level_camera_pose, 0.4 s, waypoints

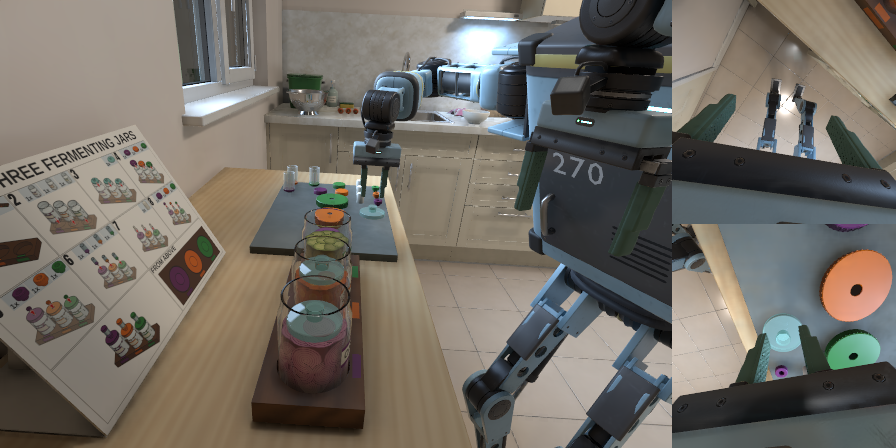R 107 304 880, -1 100 -1, -100 -1 2, 36. L 267 152 376, 0 100 0, -37 0 93, 110. Base. Camera 396, 2 41 91, 100 -5 0
R527576470499600499400499502036 L567538344500600500463500593110 B500500500

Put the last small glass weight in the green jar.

R528580476499600499400499502036
